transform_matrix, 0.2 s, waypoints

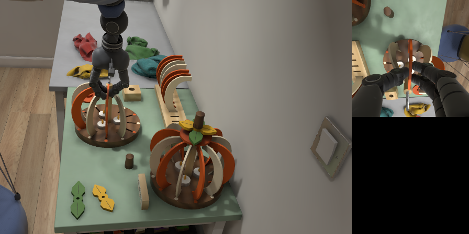R 631 -155 205, -3 18 -98, -100 7 5, 0, tips 0 -12 176, 15 10 178, -15 10 177. Base. Camera 580 -1170 830, 23 79 -57, 97 -19 13
matrix: -0.082 -0.996 -0.035 0.631 -0.980 0.074 0.183 -0.155 -0.180 0.049 -0.982 0.205; gripper: 0.000; thumb: 0.000 -0.012 0.176; index: 0.015 0.010 0.178; middle: -0.015 0.010 0.177
base: 0.000 0.000 0.000

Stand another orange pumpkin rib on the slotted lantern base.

matrix: -0.082 -0.996 -0.035 0.632 -0.980 0.075 0.183 -0.156 -0.180 0.049 -0.982 0.205; thumb: 0.000 0.013 0.163; index: 0.015 -0.010 0.168; middle: -0.015 -0.008 0.169
